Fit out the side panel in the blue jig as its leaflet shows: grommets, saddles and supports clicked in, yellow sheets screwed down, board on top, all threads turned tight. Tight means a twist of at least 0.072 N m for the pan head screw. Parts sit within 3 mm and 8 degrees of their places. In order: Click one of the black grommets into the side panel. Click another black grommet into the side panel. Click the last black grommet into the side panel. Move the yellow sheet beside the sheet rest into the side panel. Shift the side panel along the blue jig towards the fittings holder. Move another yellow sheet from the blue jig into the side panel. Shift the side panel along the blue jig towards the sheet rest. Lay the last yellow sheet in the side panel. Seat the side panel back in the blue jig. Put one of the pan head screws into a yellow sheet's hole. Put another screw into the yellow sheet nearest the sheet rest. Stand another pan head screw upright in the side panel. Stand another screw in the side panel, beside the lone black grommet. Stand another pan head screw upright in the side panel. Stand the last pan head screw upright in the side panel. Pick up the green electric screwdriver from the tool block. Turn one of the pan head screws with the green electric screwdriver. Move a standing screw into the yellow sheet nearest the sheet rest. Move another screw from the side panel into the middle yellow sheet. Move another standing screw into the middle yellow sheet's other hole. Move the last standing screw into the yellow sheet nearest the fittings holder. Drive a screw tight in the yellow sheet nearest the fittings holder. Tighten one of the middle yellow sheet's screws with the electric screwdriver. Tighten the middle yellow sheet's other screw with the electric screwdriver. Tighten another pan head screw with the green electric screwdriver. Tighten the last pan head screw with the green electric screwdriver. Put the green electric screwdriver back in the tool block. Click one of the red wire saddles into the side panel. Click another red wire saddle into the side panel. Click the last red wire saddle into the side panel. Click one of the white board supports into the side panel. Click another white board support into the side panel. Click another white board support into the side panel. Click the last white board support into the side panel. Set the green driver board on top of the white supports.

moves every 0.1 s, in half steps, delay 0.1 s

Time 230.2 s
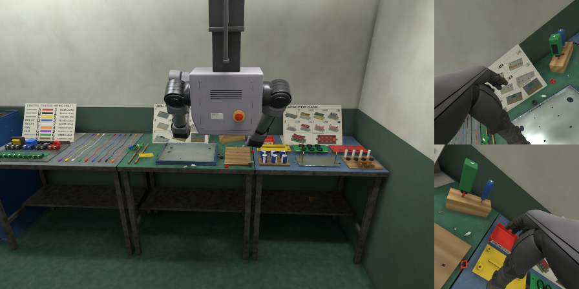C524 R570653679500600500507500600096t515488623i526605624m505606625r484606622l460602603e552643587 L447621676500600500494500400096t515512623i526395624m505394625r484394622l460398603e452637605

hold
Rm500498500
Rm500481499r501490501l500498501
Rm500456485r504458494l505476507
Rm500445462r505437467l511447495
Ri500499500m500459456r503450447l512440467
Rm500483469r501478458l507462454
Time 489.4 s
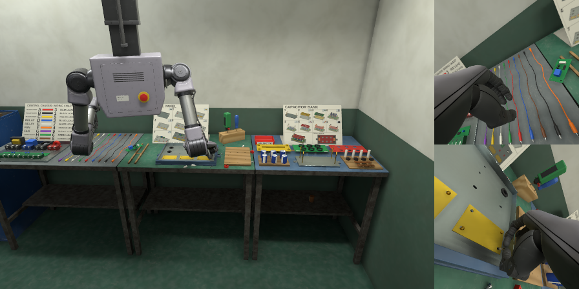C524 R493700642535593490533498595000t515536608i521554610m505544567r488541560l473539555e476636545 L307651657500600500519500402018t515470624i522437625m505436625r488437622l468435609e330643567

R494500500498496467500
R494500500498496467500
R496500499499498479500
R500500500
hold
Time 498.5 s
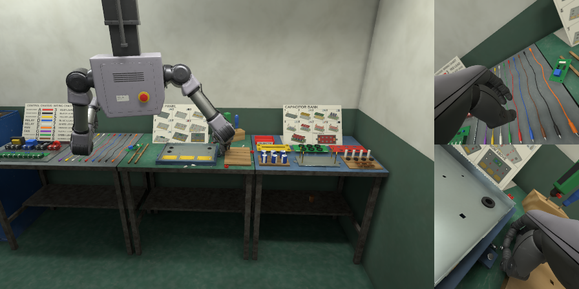C524 R510708673498600505489495599000t516536607i521549609m505544569r489540561l473538555e510628573 L307651658500600500519500402018t515470624i522437625m505436625r488437622l468435609e330643567

R500500500
R500490500m500501498r500501498l500501499
R500476500
R502460501
R502462501i500495497m500500498r500501498l500501498
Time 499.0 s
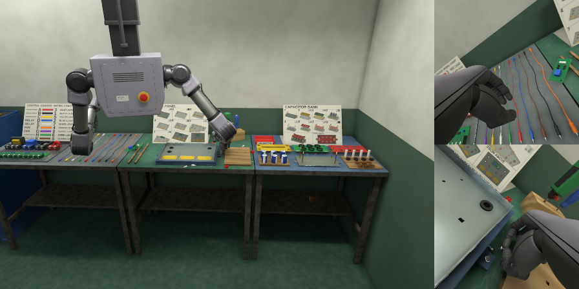C524 R510706673498600505489495599000t516537608i521549610m505544566r488541558l473539554e512626572 L307651657500600500519500402018t515470624i522437625m505436625r488437622l468435609e330643567

R500482500
hold
hold
hold
R531480516499512502500
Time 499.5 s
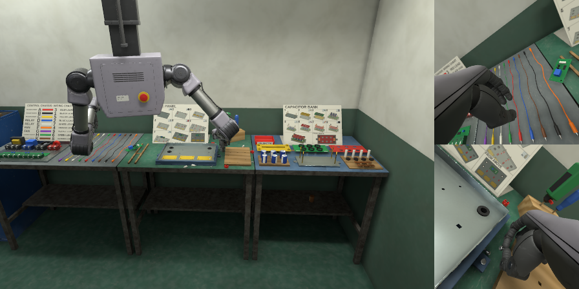C524 R510701673498600505489495599000t516537608i521549610m505544564r488542557l472539552e515623571 L307651657500600500519500402018t515470624i522437625m505436625r488437622l468435609e330643567

R560464532499526502500
R573470538498532499500
R568490534500532500500t501504498m500501499r500501499l500501499
R562512531502530501500
R556528525500526500500
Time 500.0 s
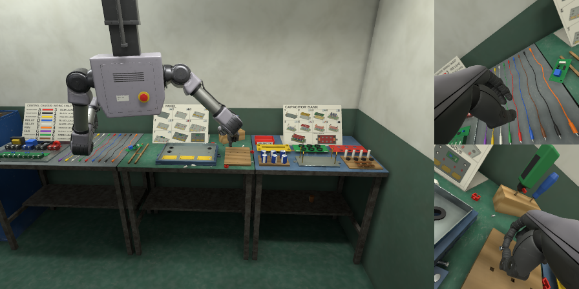C524 R526696681498600505514496599000t516537608i521549610m505545563r488543556l472540551e519620577 L307651657500600500519500402018t515470624i522437625m505436625r488437622l468435609e330643567

R533534515501516498500
R509534504501506498500
R501530498
R498518499
R499508502
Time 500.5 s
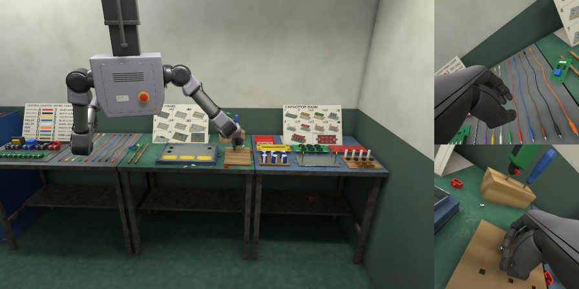C524 R532704683499600505524496597000t516537608i521549610m505545563r488543556l472540551e513625583 L307651657500600500519500402018t515470624i522437625m505436625r488437622l468435609e330643567

hold
hold
Rt501503499i500496497
Rt500501500i500499499
Rt500499500i500501500
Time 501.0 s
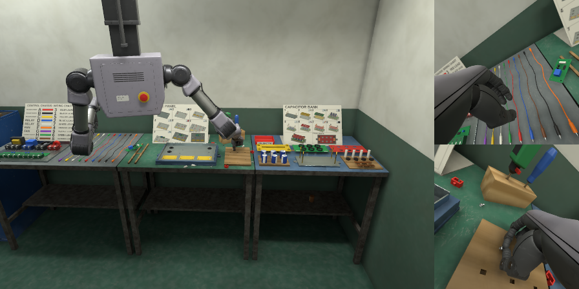C524 R532704684499600505524495597000t515537608i521549610m505545563r488543556l472540551e512626584 L307651658500600500519500402018t515470624i522437625m505436625r488437622l468435609e330643567

hold
Rt500498500
Ri500501501
Rt500497500i500503501
Rt500494500i501509500m500499503r500499503l500499502
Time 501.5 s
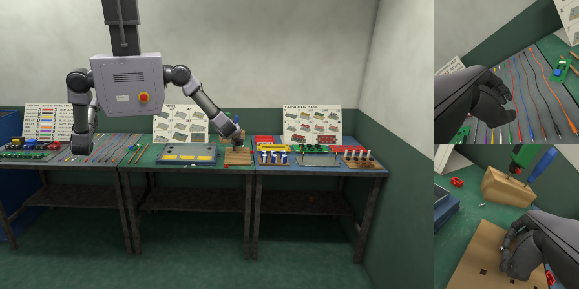C524 R532704684499600505524495597000t515535608i521550610m505545563r488543556l472540551e512626584 L307651658500600500519500402018t515470624i522437625m505436625r488437622l468435609e330643567

Rt500491501i501513500m500498507r500497506l501498505
Rt500492501i501511499m500498507r500497507l501497506
Rt500496500m500499507r500498506l500498505
Rr500500504l500500504
R501498498i500501500m500501503r500500503
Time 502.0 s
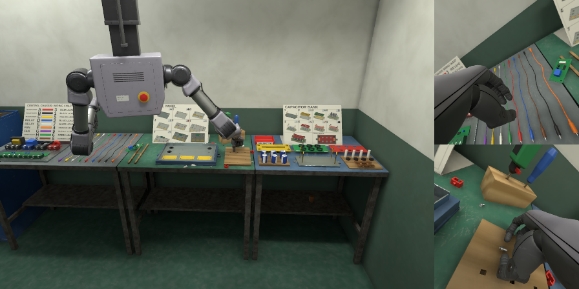C524 R532704684499600505524495597013t515526608i522564609m505543572r489540564l473537557e512626584 L307651658500600500519500402018t515470624i522437625m505436625r488437622l468435609e330643567

R501484498t500501500
R502470499501500498500t500502500m500500501
R509462498t500503500
R514462495t500502500
R509476496
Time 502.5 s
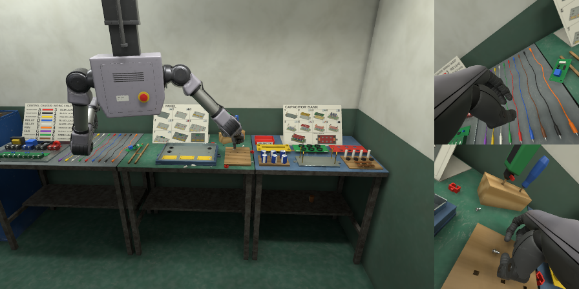C524 R533698683500600505524495597011t515528608i522565609m505543574r489540566l473538559e517623581 L307651657500600500519500402018t515470624i522437625m505436625r488437622l468435609e330643567

hold
hold
hold
R485476502500498500500
R464454503500494500500
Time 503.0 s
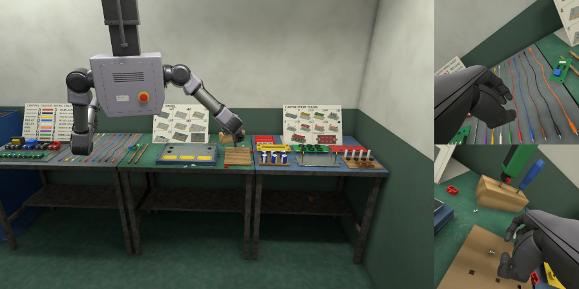C524 R533695683500600505524495597011t515528608i522565609m505543574r489540566l473538559e519620581 L307651658500600500519500402018t515470624i522437625m505436625r488437622l468435609e330643567

R439446505498490499500
R420450504498486499500
R410450505498484501500
R410452505498484501500
R409450507498484499500
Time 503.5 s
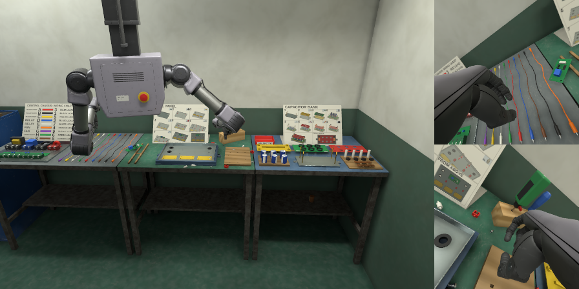C524 R514681684500600504512496599011t515528608i522565609m505543574r489540566l473538559e523617578 L307651657500600500519500402018t515470624i522437625m505436625r488437622l468435609e330643567

R407450507498484499500
R407450509498484501500
R409450507498484501500
R409450507498484499500
R409450507498484499500
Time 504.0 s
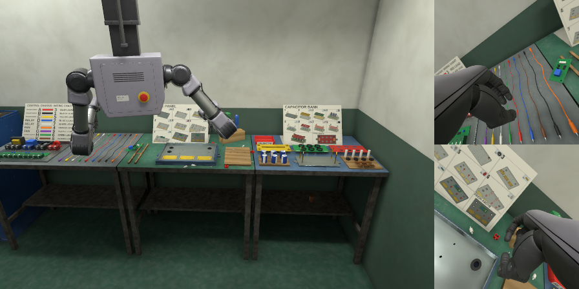C524 R489667686500600503498497600011t515528608i522565609m505543574r489540566l473538559e513626581 L307651658500600500519500402018t515470624i522437625m505436625r488437622l468435609e330643567

R407450507496484501500
R412450506496486499500
R407448507498484499500
R414454506498486499500
R449472505498492499500
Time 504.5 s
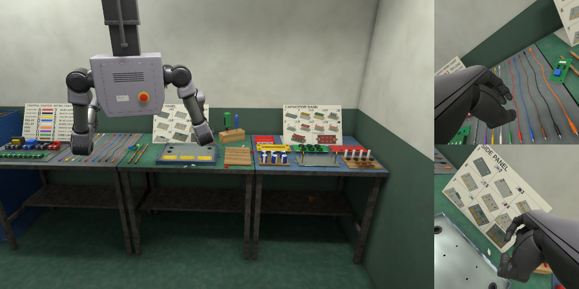C524 R463653687500600501483499599011t515528608i522565609m505543574r489540566l473538559e484641591 L307651657500600500520500402018t515470624i522437625m505436625r488437622l468435609e330643567

hold
R502500499
hold
hold
hold
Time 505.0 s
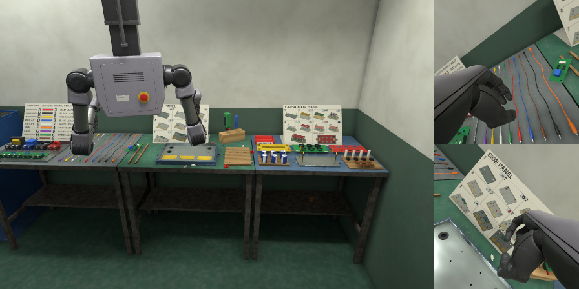C524 R459651688500600500481500598011t515528608i522565609m505543574r489540566l473538559e473643595 L307651658500600500519500402018t515470624i522437625m505436625r488437622l468435609e330643567

hold
R499502502
hold
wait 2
Lt500501501i500498501m500501499
Lt499510502i501488503m500508494r500504497l500501500
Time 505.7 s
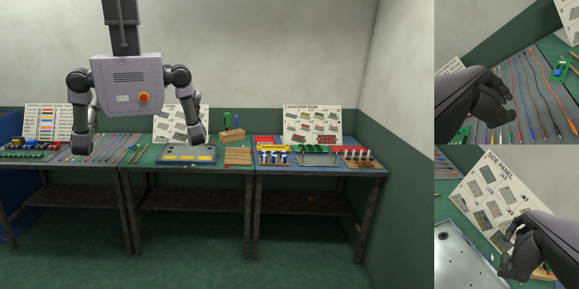C524 R459651688500600500481500598011t515528608i522565609m505543574r489540566l473538559e473643595 L307651657500600500519500402018t515470624i522437625m505436625r488437622l468435609e330643567

Lt499525502i502473502m500518477r501518484l503513495
Lt500535499i503466499m500517462r501524465l505527478
Lt501532496i503472496m500509461r501518456l504525463
Lm500503477r500506466l502512459
Lm500502491r499498482
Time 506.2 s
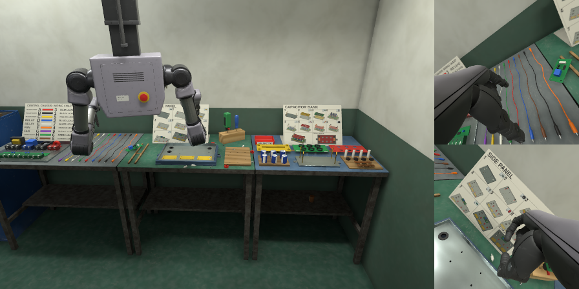C524 R459651688500600500481500598011t515528608i522565609m505543574r489540566l473538559e473643595 L307651657500600500519500402064t515507624i525399626m505456582r489462579l474464578e330643567

Lm500501495r500499492
Lt500501500r500499496l500499497
Lm500499497
Ll500500499
hold
hold
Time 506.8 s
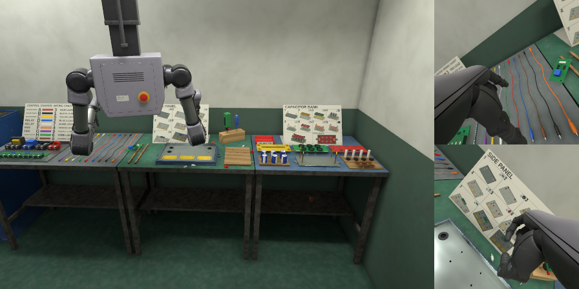C524 R459651688500600500481500598011t515528608i522565609m505543574r489540566l473538559e473643595 L307651658500600500519500402069t515512623i525399626m505456574r489460566l473462560e330643567

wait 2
B499496495
B497487485
B494477473
B491469463
B488461454
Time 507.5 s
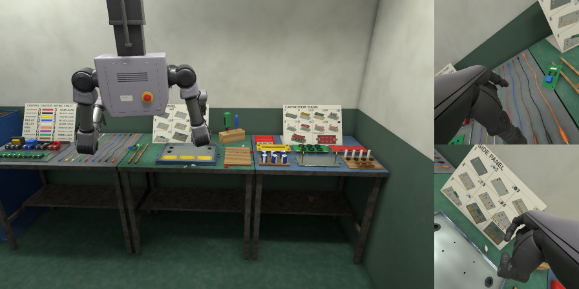C524 R474651684500600500487500599011t515528608i522565609m505543574r489540566l473538559e480643592 L320651663500600500514500401069t515512623i525399626m505456574r489460566l473462560e335643570

B486453445
B484447436
B482443431
B480439426
B479436423
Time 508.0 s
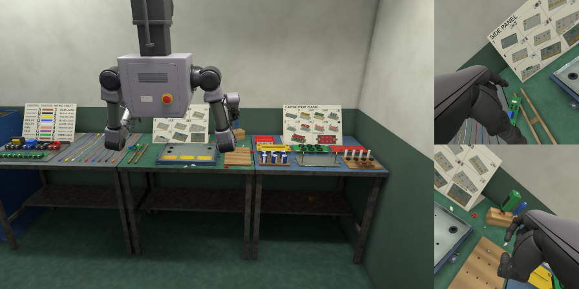C524 R529651660500600500510500599011t515528608i522565609m505543574r489540566l473538559e513643570 L375650675499600500490500400069t515512623i525399626m505456574r489460566l473462560e367643581

B479436423
B480438425
B481440428
B481442430
B483447436
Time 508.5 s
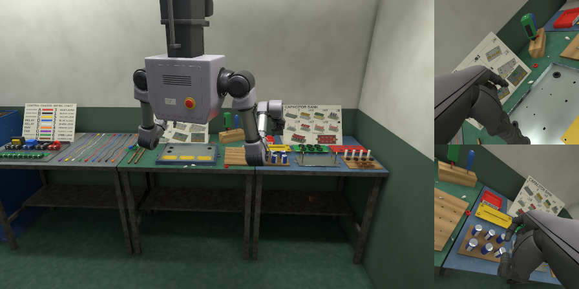C524 R589651614500600500538500592011t515528608i522565609m505543574r489540566l473538559e547643532 L445651672499600500462499407069t515512623i525399626m505456574r489460566l473462560e410643584

B486453443
B488461453
B491469463
B494478474
B497487484
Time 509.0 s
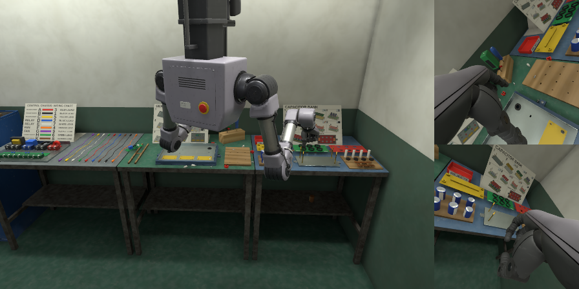C524 R617651577500600500554500584011t515528608i522565609m505543574r489540566l473538559e563643500 L486651659499600500447499415069t515512623i525399626m505456574r489460566l473462560e440643578

hold
hold
hold
hold
hold
